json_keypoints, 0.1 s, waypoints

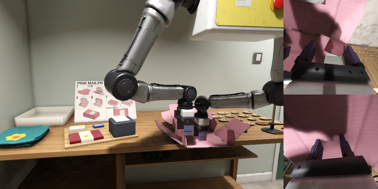R 218 13 15, 0 0 -100, 100 0 0, 50. L 146 125 78, -2 0 -100, -100 -1 2, 82. Base. Camera -626 418 366, 98 -11 -15, -11 -99 1
{"right": {"points": [217.8, 12.6, 135.0, 182.8, 12.6, 14.9, 252.8, 12.7, 15.0]}, "left": {"points": [148.0, 124.8, 198.1, 94.9, 124.6, 79.1, 196.6, 125.4, 77.2]}, "base": [0.0, 0.0, 0.000]}

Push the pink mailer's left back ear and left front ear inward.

{"right": {"points": [216.6, 12.7, 127.6, 181.3, 12.5, 7.7, 251.5, 12.8, 7.6]}, "left": {"points": [183.6, 124.0, 200.7, 134.0, 123.8, 80.5, 234.3, 124.0, 80.9]}, "base": [-0.1, 0.2, -0.001]}
